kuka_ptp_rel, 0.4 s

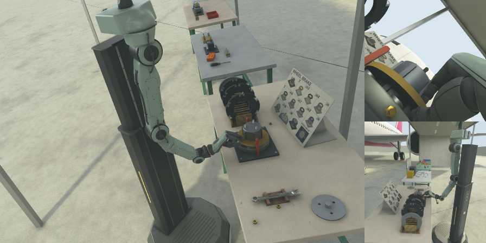R joints -69 -13 53 -156 -71 149, 302 314 75, 77 56 -31, 9 39 92, 3, tips 25 39 150, 23 67 150, 8 54 76, -14 52 67. Torso joints 836. Base. Camera 1037 -761 1156, -61 56 -56, 75 63 -19

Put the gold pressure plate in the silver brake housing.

PTP_REL {A1 -1.20, A2 -1.45, A3 0.82, A4 1.91, A5 -0.93, A6 -1.39}
GRIP(6.8)
SET_thumb({thumb_x 0.0, thumb_y -5.7, thumb_z -0.8})
SET_index({index_x -1.0, index_y 6.3, index_z -0.6})
SET_middle({middle_x 0.0, middle_y 0.5, middle_z 1.1})
SET_ring({ring_x 0.0, ring_y -0.5, ring_z 1.5})
